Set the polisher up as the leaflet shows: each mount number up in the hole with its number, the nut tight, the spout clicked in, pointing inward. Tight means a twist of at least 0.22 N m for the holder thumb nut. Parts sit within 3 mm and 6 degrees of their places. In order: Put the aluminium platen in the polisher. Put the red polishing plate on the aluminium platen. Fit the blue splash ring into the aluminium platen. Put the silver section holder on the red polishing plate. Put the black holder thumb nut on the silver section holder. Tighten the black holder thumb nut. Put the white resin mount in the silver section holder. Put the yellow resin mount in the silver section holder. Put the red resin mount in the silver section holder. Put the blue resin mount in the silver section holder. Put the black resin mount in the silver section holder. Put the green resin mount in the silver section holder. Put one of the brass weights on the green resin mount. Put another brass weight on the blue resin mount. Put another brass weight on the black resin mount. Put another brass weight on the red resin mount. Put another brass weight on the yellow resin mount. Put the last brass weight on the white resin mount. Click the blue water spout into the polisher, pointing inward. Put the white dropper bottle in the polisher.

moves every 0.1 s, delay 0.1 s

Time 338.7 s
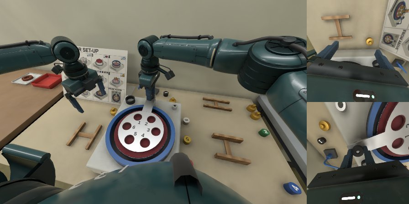C545 R499590346501600500456500410033e557527299 L437587336500600500546500589110e381530285 E512545

R501499499500556500500
R501499499500557500500
R501499498500557500500
R500499498501556500500e498492498
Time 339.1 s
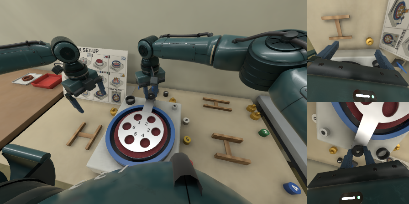C545 R499591347501600500404501471033e556525299 L437587336500600500546500589110e381531286 E512545

R500499498500556500500
R500499498500556500500e497491497
R500499498500556500500
R500499498500556501500
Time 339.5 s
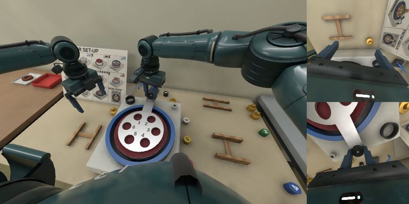C545 R499590347501600500414501550033e555522298 L437587336500600500546500589110e380530286 E512545

R499499499500556501500e497491497
R499499499501556501500
R499499499501556500500
R499499499501555500500e496491496
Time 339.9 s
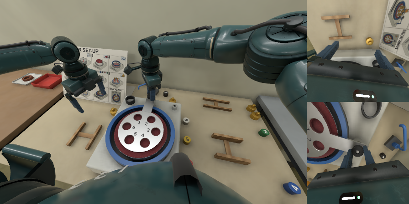C545 R499591347501600500478500598033e553519298 L437587336500600501546500589110e380531286 E512545

R499499499501544501500
R499498499501522500500
R499498499500506500500
hold
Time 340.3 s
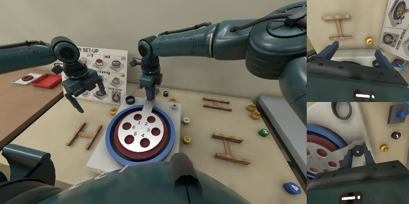C545 R499591346501600500536500593033e552517297 L437587336500600500546500589110e380531286 E512545

hold
R499498500500500500510
hold
R500499500
